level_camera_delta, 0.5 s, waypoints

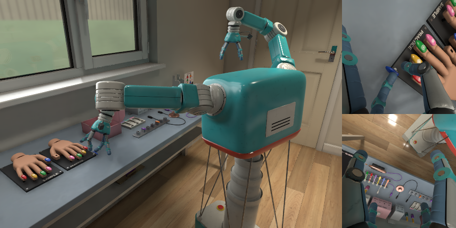R 329 188 1310, 0 100 0, -82 0 -57, 126, tips 0 -73 123, 72 0 123, 0 72 123, -72 0 123. L -334 524 889, -32 84 -44, -49 -55 -68, 15, tips 0 14 123, 96 0 109, 0 -14 123, -92 0 112. Base. Camera 560, 0 37 93, 100 0 0

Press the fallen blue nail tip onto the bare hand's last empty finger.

R500500500 L498499497500500500501t500500499i500500500m500500500r496500496
